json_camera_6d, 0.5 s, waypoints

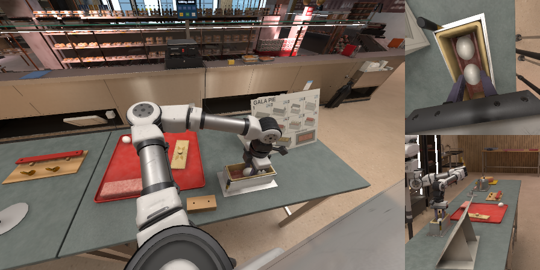R 200 147 570, 0 72 69, 17 68 -71, 35. Base. Camera 1439, 0 -73 -69
{"arm": {"position": [0.200, 0.147, 0.570], "rotation": [0.985, -0.120, 0.128, 0.175, 0.680, -0.712], "gripper": 0.035}, "base": [0.000, 0.000, 0.000]}

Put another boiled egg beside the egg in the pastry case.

{"arm": {"position": [0.200, 0.154, 0.578], "rotation": [0.985, -0.119, 0.127, 0.175, 0.676, -0.716], "gripper": 0.038}, "base": [0.000, 0.000, 0.000]}
